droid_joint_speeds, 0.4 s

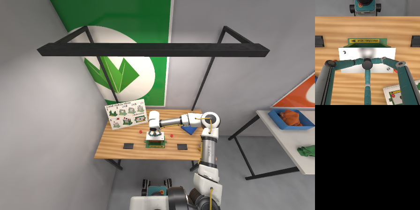R joints 109 21 -112 113 101 -70 28, 502 11 179, 0 0 -100, 53 85 0, 23, tips 0 -18 198, 15 9 199, -16 10 199. Torso joints 441. Base. Camera 61 -7 1114, 65 -1 -76, -2 -100 0

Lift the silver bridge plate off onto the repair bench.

[0.08, 0.02, 0.09, -0.02, 0.12, -0.10, -0.05, 0.96, 0.000, 0.000, 0.000, 0.000, 0.000, 0.000, 0.000, 0.000, 0.000, 0.000, 0.000, 0.000, 0.000]
